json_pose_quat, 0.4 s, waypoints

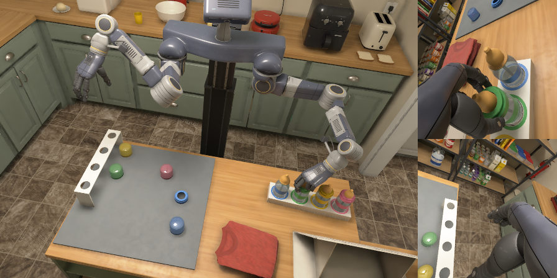R 397 -415 405, 0 0 -100, 91 -42 0, 96, tips 15 -12 123, 21 106 124, 4 106 125, -13 107 122, -28 104 102. L 444 438 119, 1 0 -100, -50 87 0, 49, tips 20 -14 124, 23 -79 125, 6 -78 124, -10 -42 56, -22 -42 51. Base. Camera 1198 104 1113, -68 -7 -73, -17 98 7
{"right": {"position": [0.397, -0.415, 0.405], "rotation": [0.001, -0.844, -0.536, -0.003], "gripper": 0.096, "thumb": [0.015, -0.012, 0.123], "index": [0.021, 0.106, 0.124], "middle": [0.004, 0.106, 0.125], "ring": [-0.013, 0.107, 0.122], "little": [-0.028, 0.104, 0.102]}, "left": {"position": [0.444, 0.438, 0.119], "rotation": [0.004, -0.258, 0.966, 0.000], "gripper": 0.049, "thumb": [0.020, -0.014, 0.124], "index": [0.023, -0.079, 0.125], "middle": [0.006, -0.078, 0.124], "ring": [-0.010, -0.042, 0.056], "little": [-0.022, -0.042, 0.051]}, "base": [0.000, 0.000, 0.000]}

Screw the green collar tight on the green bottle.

{"right": {"position": [0.400, -0.414, 0.405], "rotation": [0.001, -0.844, -0.536, -0.002]}, "left": {"position": [0.443, 0.436, 0.105], "rotation": [-0.001, 0.115, 0.993, 0.000], "gripper": 0.034, "thumb": [0.019, -0.056, 0.111], "index": [0.022, -0.058, 0.121], "middle": [0.006, -0.060, 0.119], "ring": [-0.011, -0.042, 0.057]}}
